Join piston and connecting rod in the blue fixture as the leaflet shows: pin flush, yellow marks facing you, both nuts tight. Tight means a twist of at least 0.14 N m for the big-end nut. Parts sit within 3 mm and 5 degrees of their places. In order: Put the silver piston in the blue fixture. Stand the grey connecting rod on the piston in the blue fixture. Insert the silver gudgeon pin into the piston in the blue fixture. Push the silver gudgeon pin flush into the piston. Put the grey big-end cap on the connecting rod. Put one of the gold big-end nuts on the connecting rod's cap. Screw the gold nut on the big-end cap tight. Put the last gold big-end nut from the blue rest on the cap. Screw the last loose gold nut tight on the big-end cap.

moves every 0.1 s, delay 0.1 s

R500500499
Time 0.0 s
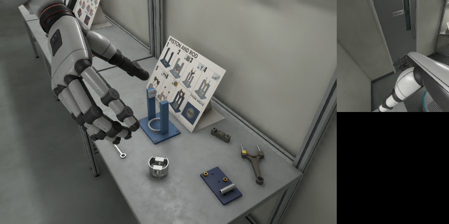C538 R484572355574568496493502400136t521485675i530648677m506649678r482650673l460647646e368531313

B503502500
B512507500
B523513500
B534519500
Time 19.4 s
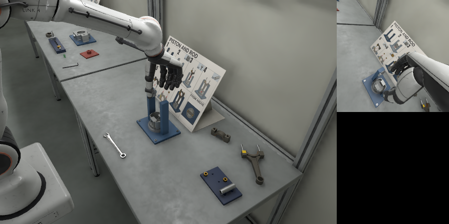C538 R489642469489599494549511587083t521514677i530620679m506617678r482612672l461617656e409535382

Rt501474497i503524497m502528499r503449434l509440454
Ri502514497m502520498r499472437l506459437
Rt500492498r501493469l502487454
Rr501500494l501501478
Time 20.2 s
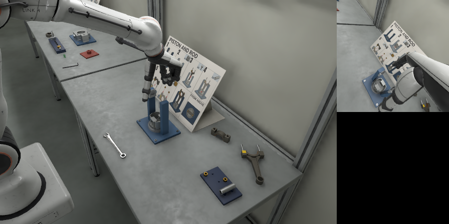C538 R489642469489599494549511587136t521485675i534647678m509649678r486556596l470554586e409535382

Rr500501498l500501499
Rl500501499
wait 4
R501499498500501500500t500502501i500499500m500499500
R511504492500504499500t500512501i500494500m500493500
R524509484499508498500t500517501i500490500m500488500
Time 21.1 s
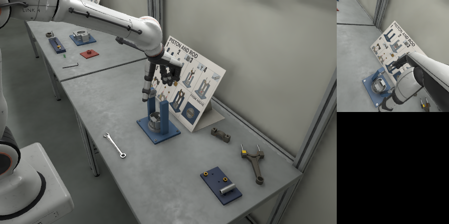C538 R491642468489599494551511585134t521489676i534643679m509647678r486557594l470555585e410535382

R534514478499511498500i500491499m500487500
R540516474499513497500t500511500i500490499m500487500
R542517472499514497500t500512500i500489500m500488500
R542517473498514496500t500515500i500488500m500488500
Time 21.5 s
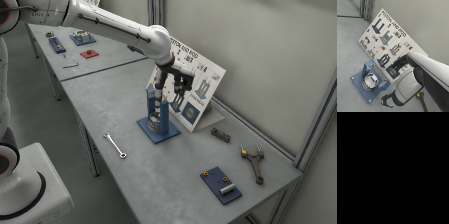C538 R505648459491599494564510576104t521505676i533630678m509631678r486557594l470555585e416537383

R542517473498514496500t500513500i500487500m500488500
R542517473498515496500t500511500i500488500m500488500
R542517473498515496500t500509500i500488500m500488500
R543517473498514495500t500508500i500488500m500488500
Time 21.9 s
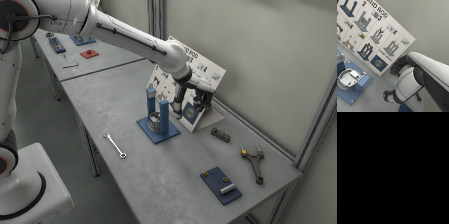C538 R524656447493600494580510559072t521521676i533614678m509615678r486557594l470555585e426542385

R542517473498514495500t500508500i500488500m500488500
R542517472498514495500t500509500i500488500m500488500
R542517473498514495500t500509500i500495500m500490500
R543517473498514495500t500508500i500495500m500495500
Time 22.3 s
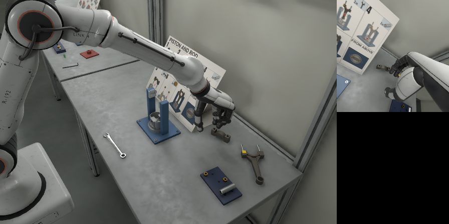C538 R543664436496600492591507541045t521532677i533598678m509599678r486557594l470555585e436548386

R543517473498514496500t500503500i500497500m500497500
R542517473498514496500t500499500i500499500m500499500
R542517473497514495500t500505499i500497499m500496499r500500498l500500498
R542516474497514495500t500502500i500499500m500499500r500500499l501500500
